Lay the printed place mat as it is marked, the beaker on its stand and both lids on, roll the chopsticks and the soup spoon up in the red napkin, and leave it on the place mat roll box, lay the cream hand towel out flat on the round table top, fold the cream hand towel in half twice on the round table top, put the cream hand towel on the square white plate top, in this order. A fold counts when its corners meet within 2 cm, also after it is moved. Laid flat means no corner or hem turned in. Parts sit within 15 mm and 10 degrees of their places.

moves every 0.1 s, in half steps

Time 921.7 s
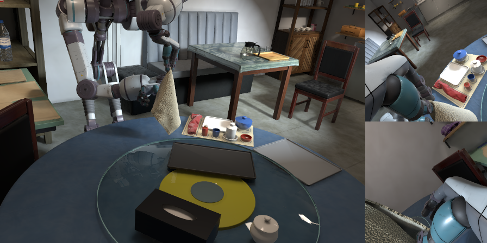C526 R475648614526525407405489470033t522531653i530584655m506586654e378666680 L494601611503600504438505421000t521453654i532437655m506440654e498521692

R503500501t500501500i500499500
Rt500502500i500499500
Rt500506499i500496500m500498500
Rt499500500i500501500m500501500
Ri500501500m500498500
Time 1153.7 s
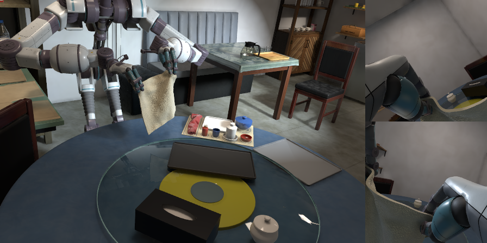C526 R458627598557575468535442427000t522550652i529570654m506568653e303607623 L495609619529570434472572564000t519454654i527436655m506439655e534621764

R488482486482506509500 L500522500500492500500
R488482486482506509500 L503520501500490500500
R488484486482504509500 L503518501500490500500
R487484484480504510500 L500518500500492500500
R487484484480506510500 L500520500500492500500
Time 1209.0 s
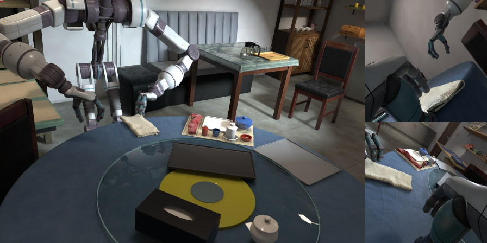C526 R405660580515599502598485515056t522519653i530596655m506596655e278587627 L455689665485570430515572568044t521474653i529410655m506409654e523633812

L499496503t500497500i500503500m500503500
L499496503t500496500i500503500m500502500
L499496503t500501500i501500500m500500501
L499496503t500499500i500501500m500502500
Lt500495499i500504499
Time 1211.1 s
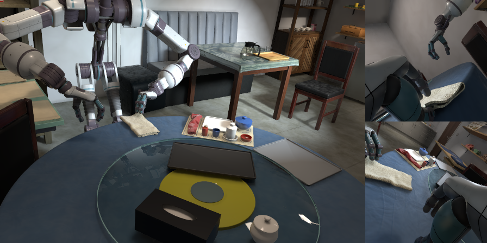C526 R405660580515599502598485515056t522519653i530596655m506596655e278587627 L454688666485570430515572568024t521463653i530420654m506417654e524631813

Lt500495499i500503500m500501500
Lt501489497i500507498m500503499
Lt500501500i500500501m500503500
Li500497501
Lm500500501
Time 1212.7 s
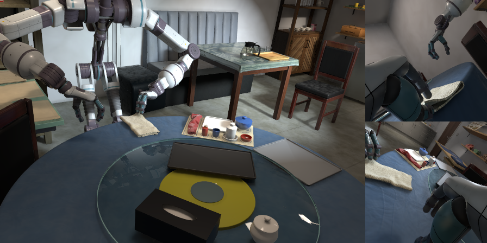C526 R405660580515599502598485515056t522519653i530596655m506596655e278587627 L455688668485570430515572568014t522459653i530426654m506424654e524631814

L499502503t500498500i500504500m500504500
L501504504t500498501m500504501
Lt500496500i500504500m500505500
L501502502t500496500i500504500m500505500
L501502502t500495500i500504500m500506500
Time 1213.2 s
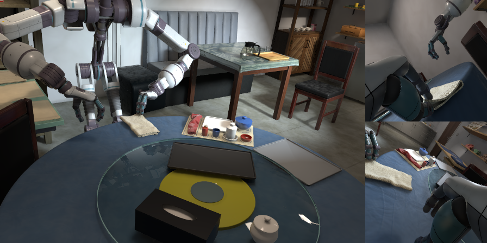C526 R405660580515599502598485515056t522519653i530596655m506596655e278587627 L455689669485570430515572568003t522455653i530432655m506431655e524630815

Lt500496500i500505500m500505500
Lt499495500i500505500m500506500
Lt499494500i500507500m500506500
hold
Lt501490497i500508497m500503498
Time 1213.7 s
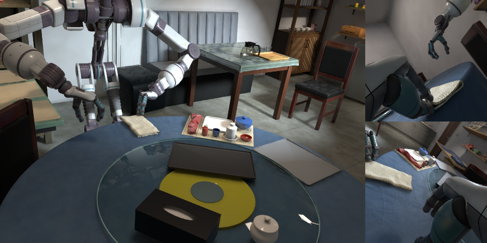C526 R405660580515599502598485515056t522519653i530596655m506596655e278587627 L455689669485570430515572568000t521455655i530435656m506437656e524630815

Lt501482495i499512496m501506497
Lt502478493i499514495m501507497
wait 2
L500498500
L500496500
L499492498
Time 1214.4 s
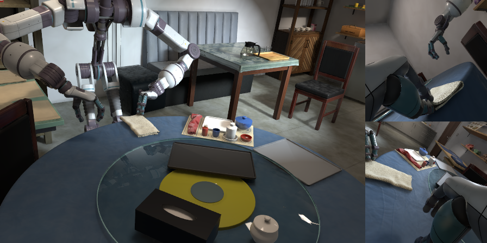C526 R405660580515599502598485515056t522519653i530596655m506596655e278587627 L455688669485570430515572568000t522454655i530436655m506439655e524630815

L499490498
L498488497
L498486497
L496486498
L497486499
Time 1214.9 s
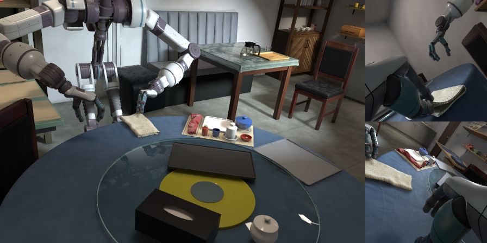C526 R405660580515599502598485515056t522519653i530596655m506596655e278587627 L454685668485570430515572568000t522454655i530436655m506439655e525630815

L496486498
L498486497
L497488495
L497488495
L493486493
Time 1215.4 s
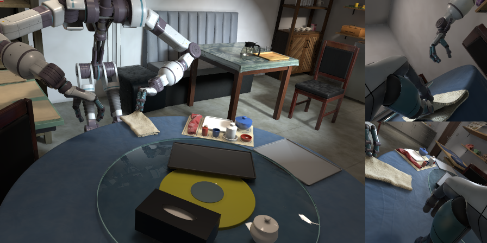C526 R405660580515599502598485515056t522519653i530596655m506596655e278587627 L454682667485570430515572568000t522454655i530436655m506439655e525629814

L493486493
L493486493
L495488492
L495488492
L493488493e507494486
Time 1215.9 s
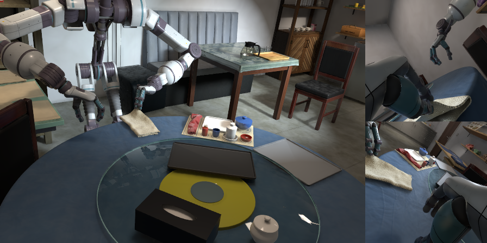C526 R405660580515599502598485515056t522519653i530596655m506596655e278587627 L452679665485570430515572568000t522454655i530436655m506439655e526629812

L493488493e509494485
L492486491e506496487
L493488493e503500491
L493486493
L495494496
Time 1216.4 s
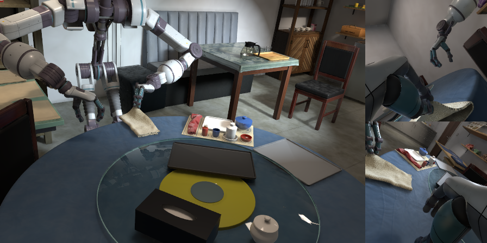C526 R405660580515599502598485515056t522519653i530596655m506596655e278587627 L450676663485570430515572568000t522454655i530436655m506439655e527628809

L498494497
hold
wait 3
L499500498
L497498495
L495494492
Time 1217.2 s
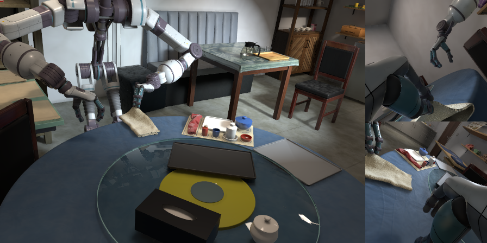C526 R405660580515599502598485515056t522519653i530596655m506596655e278587627 L450675663485570430515572568000t522454655i530436655m506439655e528628808

L493492490
L493492490
L491492489
L491490489
L491490489
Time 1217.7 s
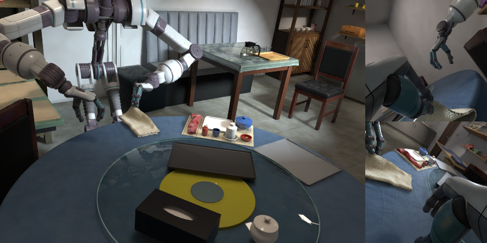C526 R405660580515599502598485515056t522519653i530596655m506596655e278587627 L448673660485570430515572568000t522454655i530436655m506439655e528629805

L492490488
L492492488
L493494490
L496498493
L496506498
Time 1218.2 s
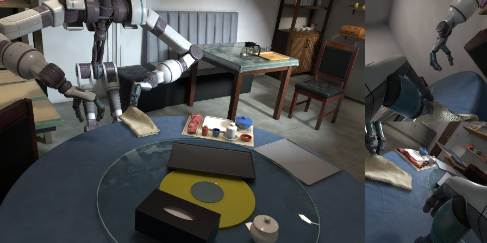C526 R405660580515599502598485515056t522519653i530596655m506596655e278587627 L446671657485570430515572568000t522454655i530436655m506439655e528630801

L498512501
L501516504
L502516503
L501518504
L499518503
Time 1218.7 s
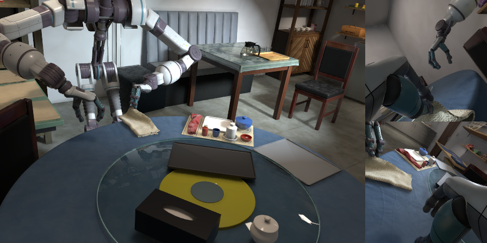C526 R405660580515599502598485515056t522519653i530596655m506596655e278587628 L446675658485570430515572568000t522454655i530436655m506439655e526632803

L501516504
L502514506e499500503
L503514508e501498504
L506514506e498500508
L505516508
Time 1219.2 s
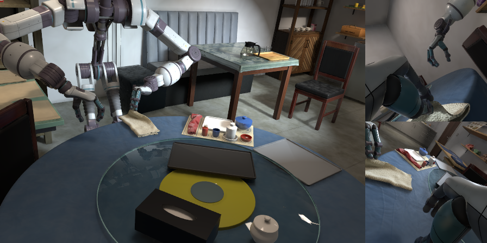C526 R405660580515599502598485515056t522519653i530596655m506596655e278587627 L447679659485570430515572568000t522454655i530436655m506439655e525633804

L505514508
L505514508
L507512507
L507514507
L507512507
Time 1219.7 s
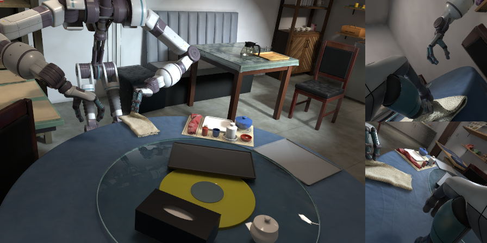C526 R405660580515599502598485515056t522519653i530596655m506596655e278587627 L448682661485569430515572568000t522454655i530436655m506439655e524634807

L505514508
L507512507
L507510507
L507508507
L507508507
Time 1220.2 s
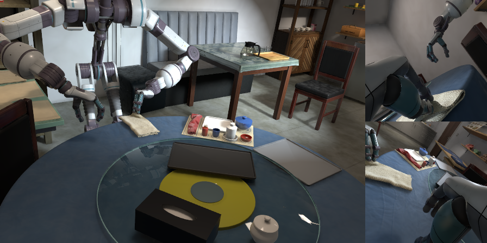C526 R405660580515599502598485515056t522519653i530596655m506596655e278587628 L450685663484570430515572568000t522454655i530436655m506439655e523634810

L507508507
L507508507
L507508507
L509506506
L506506506
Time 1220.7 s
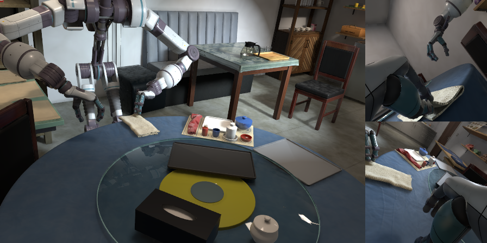C526 R405660580515599502598485515056t522519653i530596655m506596655e278587627 L452687665484569430515572568000t522454655i530436655m506439655e523633812

L505506504
hold
L503502501
hold
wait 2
L499498498t501480493i499512495m500504497
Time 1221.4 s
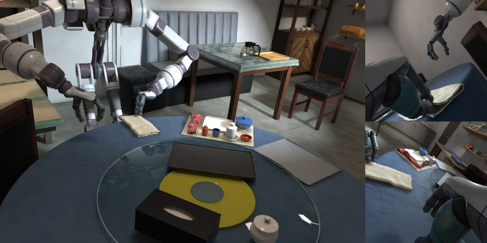C526 R405660580515599502598485515056t522519653i530596655m506596655e278587627 L453688666485570430515572568000t522454655i530435655m506439655e523633813

L498496497t501485495i499508497m500502498
L498496497t500495498i500500499m500496499
L499496496i500502499m500497500
L501496497t500498498i500499498m500494500
L501496497t500497499i500501498m500496500
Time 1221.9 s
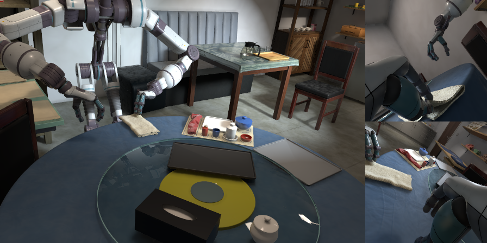C526 R405660580515599502598485515056t522519653i530596655m506596655e278587627 L452687665484570430515572568000t521453653i530432655m506433654e523633812

L499496498t500500499i499498498m500493500
L498496497m500497500
L498496497t501505499i499495499m500496500
L499496496i500496499m500499500
Lt500506500i500495500m500496500
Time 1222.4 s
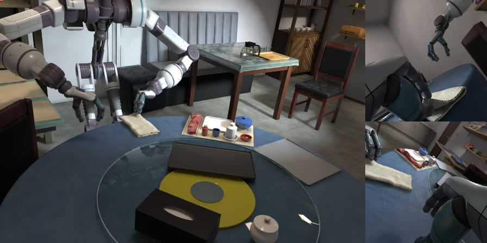C526 R405660580515599502598485515056t522519653i530596655m506596655e278587627 L452686664485570430515572568008t522456652i529427653m506428654e523633812

L499498498t500507501i501494501m500493500
Lt500507501i500494501m500492500
hold
Li500498501
hold
L502500503t500501500i500499500
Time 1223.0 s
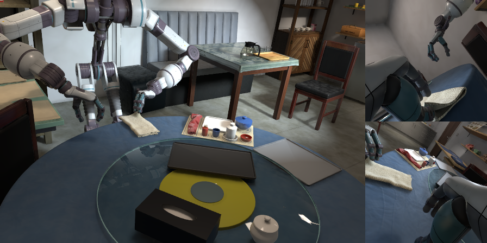C526 R405660580515599502598485515056t522519653i530596655m506596655e278587627 L452685664484570430515572568024t521464653i530420655m506419654e523633811

L503500508
L502500511
L502500511t500501500i500499500m500499500
L502500511
L503500512t500502500m500499500e508488505
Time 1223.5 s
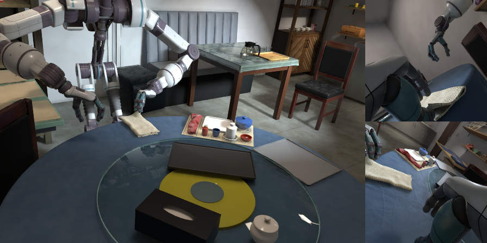C526 R405660580515599502598485515056t522519653i530596655m506596655e278587627 L453685667485570430515572568026t521465653i530419654m506419654e523632813

L502500513e506488506
L503500515i500499500m500499500
L504500517
L504500517t500501500i500498500m500499500
L504498517m500499500
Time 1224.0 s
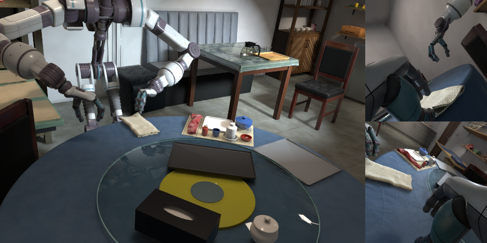C526 R405660580515599502598485515056t522519653i530596655m506596655e278587628 L453685670485569430515572568029t521467653i530417654m506417654e524629816

L503498515t500502500m500498500
L502498513500496500500t500505500i500496500m500495500
L496498512502492499500t500508500i500492500m500492500
L491496515503484501500t500507500m500493500
L486494519503478501500
